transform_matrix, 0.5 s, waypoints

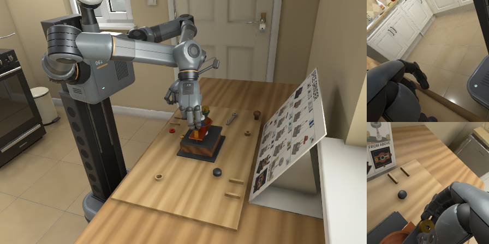R 615 -129 151, -2 14 -99, 41 -90 -13, 19, tips 16 28 123, 25 64 124, 6 64 124, -13 42 57. L 379 120 51, 0 1 -100, 33 94 1, 30, tips 17 -15 108, 27 -78 109, 6 -44 74, -13 -40 66. Base. Camera 1003 -778 610, -48 71 -52, 85 53 -7
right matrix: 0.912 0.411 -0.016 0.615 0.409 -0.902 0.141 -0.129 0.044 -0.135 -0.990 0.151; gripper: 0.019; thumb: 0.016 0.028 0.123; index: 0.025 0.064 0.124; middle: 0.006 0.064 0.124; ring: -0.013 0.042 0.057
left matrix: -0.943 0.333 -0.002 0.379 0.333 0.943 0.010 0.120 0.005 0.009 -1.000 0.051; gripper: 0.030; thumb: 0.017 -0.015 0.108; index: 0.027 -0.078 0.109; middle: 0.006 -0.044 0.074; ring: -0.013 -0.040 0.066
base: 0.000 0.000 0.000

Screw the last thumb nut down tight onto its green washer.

right matrix: 0.796 -0.604 -0.022 0.616 -0.597 -0.791 0.130 -0.131 -0.096 -0.091 -0.991 0.152; gripper: 0.004; thumb: 0.018 0.039 0.121; index: 0.025 0.062 0.124; middle: 0.006 0.060 0.123; ring: -0.013 0.043 0.056
left matrix: -0.943 0.332 -0.002 0.379 0.332 0.943 0.009 0.120 0.005 0.008 -1.000 0.051; thumb: 0.017 -0.014 0.108; middle: 0.006 -0.044 0.075
